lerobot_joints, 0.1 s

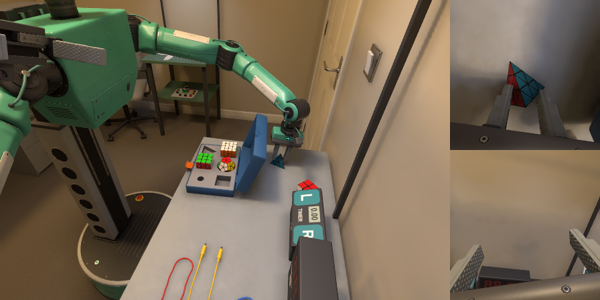R joints 31 60 33 142 -124 90 10, 439 -441 582, 100 -6 -7, -3 -93 36, 110. L joints 77 17 -96 56 -88 80 -42, 705 120 36, -14 -2 -99, -98 -14 15, 31. Torso joints 649. Base. Camera 680 -664 660, -19 77 -61, 97 23 -1
{"right_j1.pos": 31.4, "right_j2.pos": 60.1, "right_j3.pos": 32.7, "right_j4.pos": 141.9, "right_j5.pos": -123.5, "right_j6.pos": 90.1, "right_j7.pos": 10.3, "right_grip.pos": 100, "left_j1.pos": 77.3, "left_j2.pos": 16.7, "left_j3.pos": -96.4, "left_j4.pos": 56.5, "left_j5.pos": -88.3, "left_j6.pos": 80.2, "left_j7.pos": -42.3, "left_grip.pos": 28, "t1.pos": 649.3, "forward.pos": 0.0, "left.pos": 0.0, "turn_left.pos": 0.0}

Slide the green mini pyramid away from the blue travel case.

{"right_j1.pos": 31.4, "right_j2.pos": 60.1, "right_j3.pos": 32.6, "right_j4.pos": 141.9, "right_j5.pos": -123.6, "right_j6.pos": 90.1, "right_j7.pos": 10.3, "right_grip.pos": 100, "left_j1.pos": 77.3, "left_j2.pos": 16.7, "left_j3.pos": -96.6, "left_j4.pos": 56.8, "left_j5.pos": -88.7, "left_j6.pos": 79.8, "left_j7.pos": -42.0, "left_grip.pos": 26, "t1.pos": 649.2, "forward.pos": 0.0, "left.pos": 0.0, "turn_left.pos": 0.0}
